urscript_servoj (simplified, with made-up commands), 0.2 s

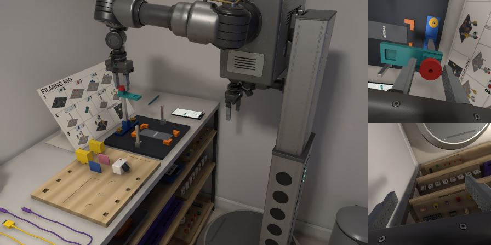R joints -27 6 -12 131 -1 -104 14, 226 -222 26, 0 0 -100, 0 100 0, 110. L joints 98 13 -113 75 -71 13 65, 602 149 227, 0 0 -100, 100 4 0, 42. Torso joints 876. Base. Camera -258 1043 703, 46 -75 -48, -86 -51 -2
right: servoj([-0.4710, 0.1012, -0.2038, 2.2895, -0.0149, -1.8084, 0.2416])
right: rq_move(0)
left: servoj([1.7018, 0.2206, -1.9782, 1.3043, -1.2334, 0.2199, 1.1331])
left: rq_move(157)
set_torso([0.876])
set_base([0.000, 0.000, 0.0000])

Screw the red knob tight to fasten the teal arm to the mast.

right: servoj([-0.4706, 0.1006, -0.2031, 2.2936, -0.0141, -1.8131, 0.2399])
left: servoj([1.6995, 0.2204, -1.9669, 1.3014, -1.2457, 0.2147, 1.6442])
set_torso([0.875])
set_base([0.000, 0.000, 0.0002])
